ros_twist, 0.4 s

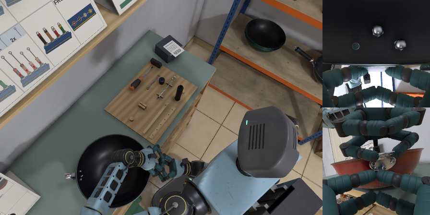R 256 154 52, 50 80 31, 86 -48 -16, 0, tips 19 -7 109, 19 8 109, -19 6 111, -19 -7 112. L 261 117 92, -28 -67 -69, 91 -41 2, 20, tips 19 18 108, 19 -18 108, -19 -5 107, -19 5 107. Base. Camera 105 348 1090, 32 -34 -88, -60 -80 9

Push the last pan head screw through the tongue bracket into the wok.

right_twist: {linear: {x: 0.002, y: 0.003, z: 0.001}, angular: {x: 0.00, y: 0.00, z: 0.00}}
right_gripper: {position: 0.000}
right_thumb: {thumb_x: 0.000, thumb_y: 0.000, thumb_z: 0.000}
right_index: {index_x: 0.000, index_y: 0.000, index_z: 0.000}
right_middle: {middle_x: 0.000, middle_y: 0.000, middle_z: 0.000}
right_ring: {ring_x: 0.000, ring_y: 0.000, ring_z: 0.000}
left_twist: {linear: {x: 0.000, y: -0.001, z: 0.000}, angular: {x: 0.00, y: 0.00, z: 0.00}}
left_gripper: {position: 0.005}
left_thumb: {thumb_x: 0.000, thumb_y: 0.000, thumb_z: 0.000}
left_index: {index_x: 0.000, index_y: 0.000, index_z: 0.000}
left_middle: {middle_x: 0.000, middle_y: 0.000, middle_z: 0.000}
left_ring: {ring_x: 0.000, ring_y: 0.000, ring_z: 0.000}
cmd_vel: {linear: {x: 0.000, y: 0.000}, angular: {z: 0.000}}
